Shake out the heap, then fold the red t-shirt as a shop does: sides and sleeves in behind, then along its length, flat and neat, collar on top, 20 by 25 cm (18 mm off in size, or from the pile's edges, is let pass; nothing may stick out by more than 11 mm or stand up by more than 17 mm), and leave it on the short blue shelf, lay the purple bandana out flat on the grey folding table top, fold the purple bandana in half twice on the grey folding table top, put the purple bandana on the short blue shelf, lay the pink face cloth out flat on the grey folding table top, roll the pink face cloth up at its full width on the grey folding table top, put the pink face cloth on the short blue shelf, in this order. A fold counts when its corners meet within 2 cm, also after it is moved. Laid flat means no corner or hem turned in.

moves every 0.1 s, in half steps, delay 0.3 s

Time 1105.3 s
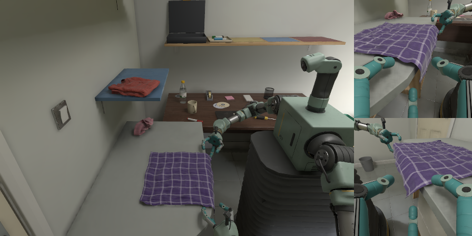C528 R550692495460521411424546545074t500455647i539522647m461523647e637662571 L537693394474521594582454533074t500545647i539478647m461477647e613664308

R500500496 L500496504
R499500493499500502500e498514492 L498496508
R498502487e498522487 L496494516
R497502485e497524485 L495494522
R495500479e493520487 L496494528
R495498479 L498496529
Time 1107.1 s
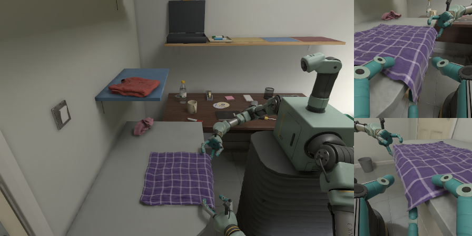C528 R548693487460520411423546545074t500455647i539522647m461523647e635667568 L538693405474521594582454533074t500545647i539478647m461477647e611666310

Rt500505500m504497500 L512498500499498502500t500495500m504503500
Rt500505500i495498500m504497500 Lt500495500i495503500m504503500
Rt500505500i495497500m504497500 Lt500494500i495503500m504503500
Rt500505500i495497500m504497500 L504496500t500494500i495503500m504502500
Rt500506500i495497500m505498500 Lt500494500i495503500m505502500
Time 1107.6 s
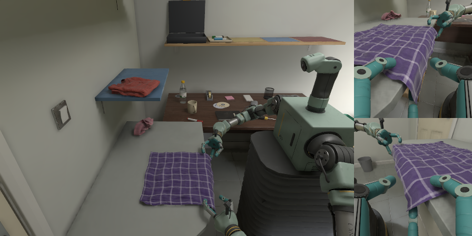C528 R548693487460521411423545545067t500459647i536521647m464521647e635666568 L539693405473521594582454533067t500541647i536479647m464479647e612666310

Rt500506500i495497500m505498500 Lt500494500i495503500m505502500
Rt500506500i495497500m505498500 Lt500494500i495503500m504503500
R503498499t500506500i495497500m504497500 L504498500t500494500i495503500m504503500
Rt500506500i495497500m504497500 Lt500494500i495503500m504503500
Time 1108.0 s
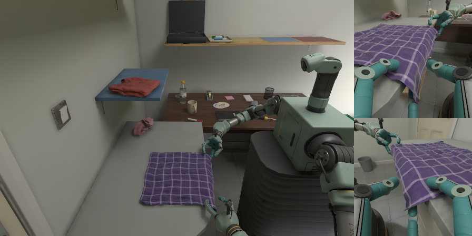C528 R548693487460521411423545545055t500465647i530518647m469518647e635666568 L540693405473521594582455534054t500534647i530483647m468482647e612666310

Rt500506500i495497500m504497500 L507498499t500494500i495503500m504502500
Rt500506500i495497500m505497500 Lt500494500i495503500m505502500
Rt500506500i495497500m505497500 L507498499t500494500i495503500m504502500
R503498499t500506500i495497500m505497500 Lt500494500i495503500m504503500
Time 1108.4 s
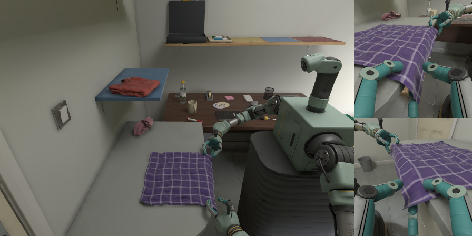C528 R548693487460521411423545546041t500473647i524514647m474515647e635666568 L540693405473521594582455534041t500526647i524486647m473485647e613666310

R504498500t500506500i495497500m505497500 L507498499t500494500i495503500m504503500
Rt500506500i495497500m505497500 Lt500494500i495503500m504503500
Rt500506500i495497500m505497500 L507498499t500494500i495503500m505502500
R504498500t500506500i495497500m505497500 Lt500494500i495503500m505502500
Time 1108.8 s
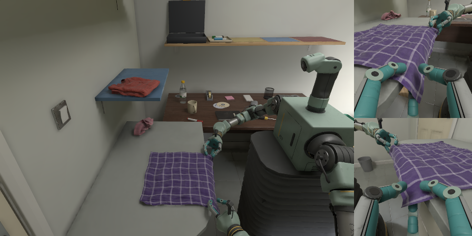C528 R548693487460521411423545546029t500479647i519511647m479512647e635666568 L541693405473521594582455534029t500520647i519489647m477487647e613666309

Rt500506500i495497500m505497500 L507500499t500494500i495503500m505502500
Rt500506500i495497500m505497500 Lt500494500i495503500m505503500
R503500499t500506500i495497500m505497500 L505500498t500494500i494503500m505503500
Rt500506499i495497499m505497499 L504500500t500494499i494503499m505503499
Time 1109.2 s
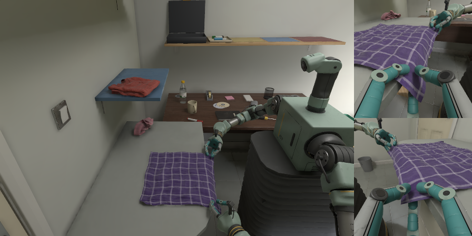C528 R548693487460521411423545545013t500488647i513507647m485508647e635666568 L542693404473521594582455534014t500511647i513493647m483490647e614666309

R505500498t500506499i494497499m505497499 L505500498t500494499i494503499m505503499
R504500500t500506499i494497499m506497499 L506500501i494504499m504503500
Ri494497499 Lt500495499i494504499m504503500
Rt500505499i493496499m502499499 Li493505498m506504499
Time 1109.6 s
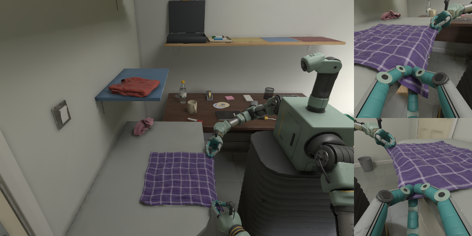C528 R548693487460521411423545546002t500494647i508505647m490506647e635666568 L542693404473521594582455534002t500505647i508495648m489493647e614666309

Rt500508496i491495495m509494495 L503498499m507504498
Rt500518490i478487485m521487486 Lt500487493i484510490m514508492
Rt500525483i469482473m531481476 Lt500477486i473516479m525514482
Rt500527481i467480470m533480472 Lt500470479i465521468m533519472
Li467520469
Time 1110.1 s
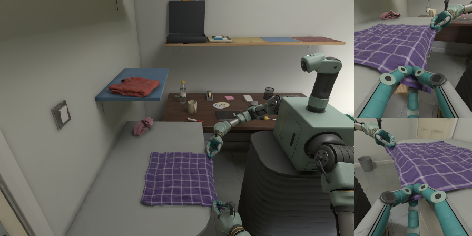C528 R549693487460521411423545545000t500496648i507504649m490507648e636666568 L543693404473521594582455534001t500505649i507495650m489494648e615666309

hold
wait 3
R503494499498502495500 L502494501501498494500
R503488499496504486500 L502488501503498486500
R503480499492506477500 L500480500504496475500
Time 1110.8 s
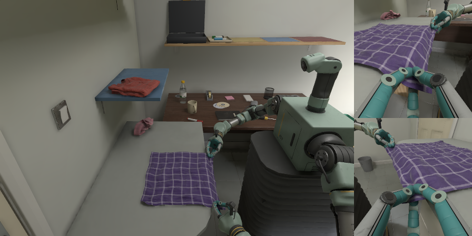C528 R549693487460521411423545545000t500497648i507504649m491507648e635666568 L543693404473521594582455534000t500505649i503496648m489494648e615666309

R503474499491506470500 L501474498506494469500
R503472499490508465500 L501470498506492464500
R503470499491508463500 L501470498507490463500
R501470498491510463500 L499470502505490462500
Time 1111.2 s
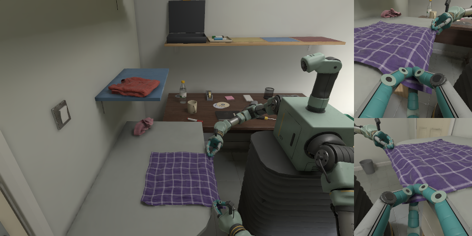C528 R549691487459522411428553546000t500497648i507504649m491507648e635665569 L543692404474522594578447534000t500505649i503496648m489494648e614664308

R497470501491510463500 L497470501505490462500
R493470501491512463500 L495470502504490463500
R490470501491512463500 L491470500504488463500
R487468500491512463500 L488470500504488463500
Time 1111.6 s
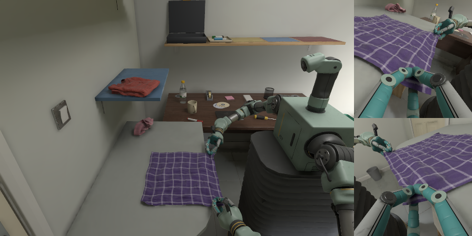C528 R549687487460525412444569545000t500497648i507504649m491507648e633659572 L543687404473525593562430536000t500505649i503496648m489494648e612659305

R486470501491512463500 L488470500505488462500
R483470502491512463500 L488470500503490461500
R483470502491512463500 L488470500503490461500
R481470501491510463500 L484468500503490461500
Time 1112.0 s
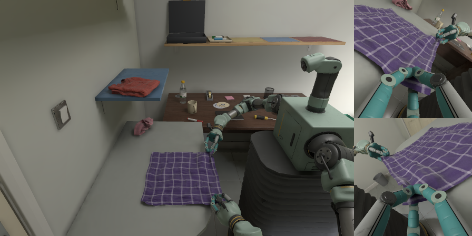C528 R547682487460529413463582544000t500497648i507504649m491507648e629653575 L541683404473528592543418538000t500505649i503496648m489494648e608652303

R481468501491510463500 L483468502505488462500e471468498
R478468502491510463500 L481468501504488463500
R476466503491512463500 L479468500502488462500
R474468502492512461500 L477468501502490462500
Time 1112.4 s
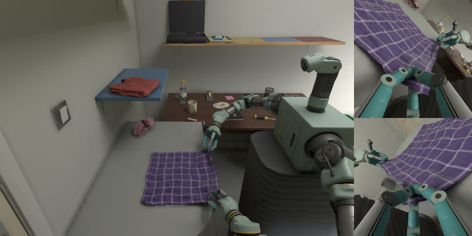C528 R544679487461532414482589542000t500497648i507504649m491507648e625648576 L539679405474532591524411538000t500505649i503495648m490494648e604647303

R472468501493512462500 L477468501503490461500
R468470501493512462500 L474470502503488461500
R465470501493512462500 L471470503502488462500
R462470502493510462500 L467470502500488462500i469521470
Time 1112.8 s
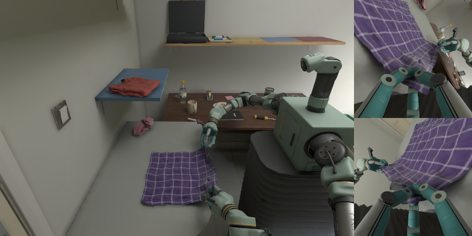C528 R539673488463537415508593536000t500497647i507504649m491507648e620644576 L534673405476537590498407537000t500505649i503495648m490494648e599642303

R460470503494510465500 L464470503500490463500
R464474503496510470500 L467474502499490468500
R471480503497508476500 L474480502500492475500
R483488502 L486488501
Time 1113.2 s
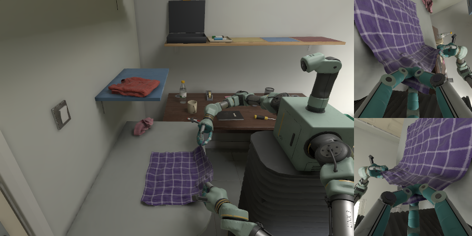C528 R533668488466541415530590532000t500497647i507504649m492507648e614642575 L529669405479541589475410535000t500505649i503495648m490494648e594639304

R494492499499502493500
R501496498
L502496501500500500500
hold
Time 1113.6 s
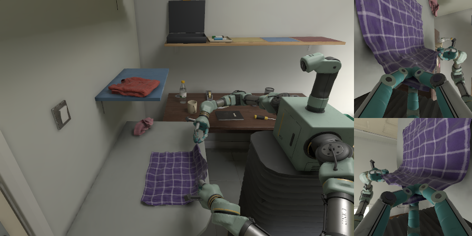C528 R528666489468544416543586529000t500497647i507504649m492507648e608641574 L525666406481544588461414534000t500505649i503495648m490494648e589637306

hold
hold
hold
hold
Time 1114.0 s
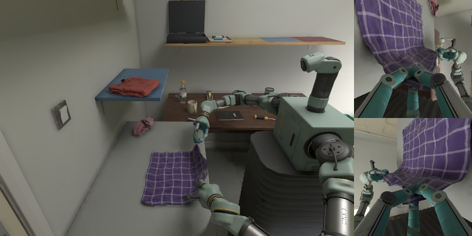C528 R528666488468544416544585528000t500497647i507504649m492507648e608641574 L525666406481544588461415534000t500505649i503495648m490494648e588637307

hold
B504500500
B515500500
B529500500
B540500500
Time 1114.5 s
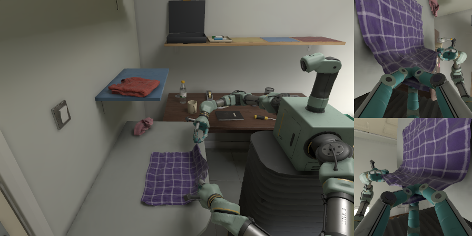C528 R528666488468544416544585528000t500497647i507504649m492507648e608641574 L525666406481544588461415534000t500505649i503495648m490494648e588637307

B546500500
B545500500
B537500500
B524500500
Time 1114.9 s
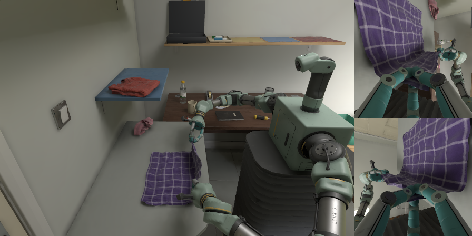C528 R522665489468544416543586528000t500497647i507504649m492507648e598641574 L518665406481544588461414534000t500505649i503495648m490494648e578638308

hold
hold
hold
hold
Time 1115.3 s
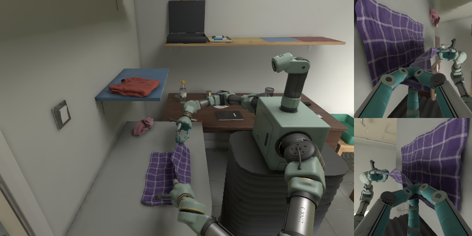C528 R502666490469544416544585528000t500497647i507504649m492507648e583641576 L499666408482544588460415534000t500505649i503495648m490494648e563637308

hold
hold
hold
R504496500
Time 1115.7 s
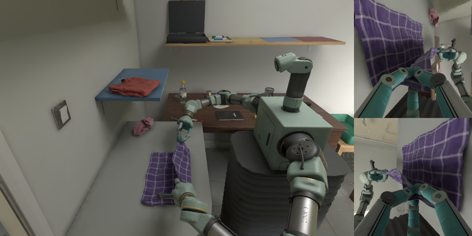C528 R504665490468544416543586528000t500497647i507504649m492507648e583641575 L501665407481544588461414534000t500505649i503495648m490494648e563637308

hold
hold
hold
hold
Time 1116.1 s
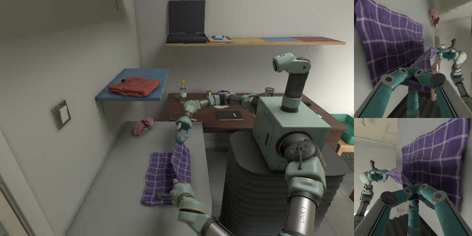C528 R503666490468544416544585528000t500497647i507504649m492507648e583641575 L499666407481544588461415534000t500505649i503495648m490494648e563637308

hold
R496498500498502495500 L496498500501498494500
R488498500498504487500 L488498500500496487500
R476500503496508477500 L479500500501494478500
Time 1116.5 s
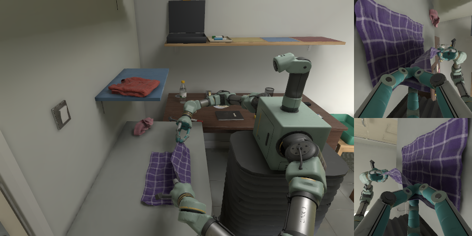C528 R503666490468544416544585528000t500497647i507504649m492507648e583641575 L499666407481544588461415534000t500505649i503495648m490494648e563637308

R468502505496510470500 L472504501500490470500
R463504505496510466500 L468506501500490466500
R463506505494510465500 L465506501500488463500
R464508503494512465500 L465508501500488463500
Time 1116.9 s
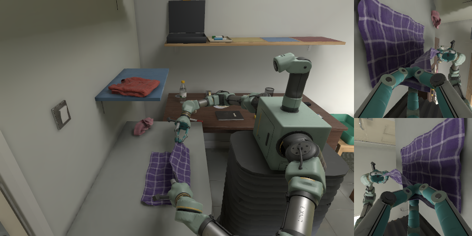C528 R501666490469545416549583526000t500497647i507504649m492507648e581641574 L498666407482545588455417533000t500505649i503495648m490494648e561637309

R464508503494512465500 L465506501500488463500
R467508502495512463500 L468510501500488463500
R466510504495512463500 L470508502501488464500
R469510503497514464500 L472510501500488463500
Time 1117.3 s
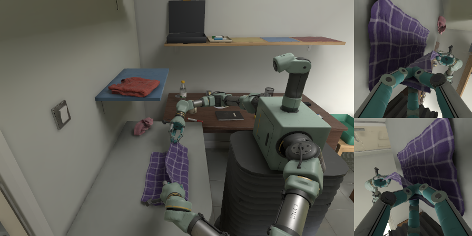C528 R495668491474548416566572520000t500497647i507504649m492508648e574641571 L492667408487548587437428530000t500505649i503495648m490494648e556637313

R471510503499516465500 L474508502499486465500
R474508502499516465500 L477510501496484466500
R477508501499516465500 L478510502496484466500
R477510501499516465500 L478510502496484466500
